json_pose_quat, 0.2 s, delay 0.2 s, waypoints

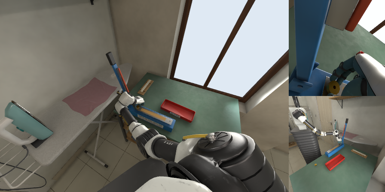R 549 -295 97, 0 -1 -100, 30 -95 1, 22, tips 15 26 125, 24 63 126, 7 63 126, -10 40 66, -21 39 60. Base. Head -33 46. Camera 60 -47 792, 58 -37 -72, -54 -84 0
{"arm": {"position": [0.549, -0.295, 0.097], "rotation": [0.004, 0.989, 0.150, 0.000], "gripper": 0.022, "thumb": [0.015, 0.026, 0.125], "index": [0.024, 0.063, 0.126], "middle": [0.007, 0.063, 0.126], "ring": [-0.010, 0.040, 0.066], "little": [-0.021, 0.039, 0.060]}, "base": [0.000, 0.000, 0.000], "head": [-0.569, 0.808]}

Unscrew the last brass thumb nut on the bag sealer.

{"arm": {"position": [0.548, -0.294, 0.096], "rotation": [0.003, 0.983, 0.185, 0.000], "gripper": 0.005, "thumb": [0.017, 0.045, 0.120], "index": [0.022, 0.053, 0.123], "middle": [0.006, 0.056, 0.123], "ring": [-0.010, 0.040, 0.061], "little": [-0.020, 0.040, 0.055]}, "head": [-0.559, 0.806]}
